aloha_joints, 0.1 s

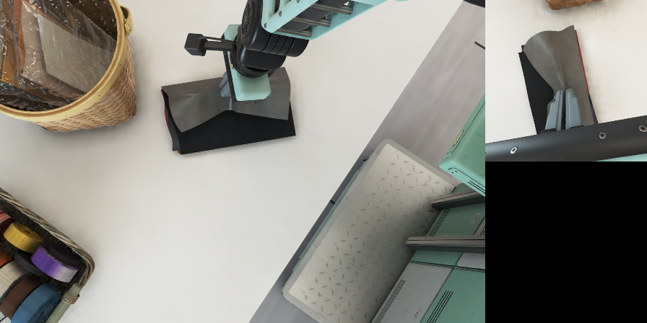R joints -18 34 -5 126 74 13 78, 655 25 75, 23 23 -95, 71 -71 0, 2. Torso joints 613. Camera 480 217 853, 10 -13 -99, -82 -57 -1
[-0.310, 0.590, -0.083, 2.204, 1.285, 0.222, 1.357, 0.02, 0.613]

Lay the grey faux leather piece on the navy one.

[-0.184, 0.674, 0.056, 2.193, 1.607, 0.140, 0.992, 0.00, 0.613]
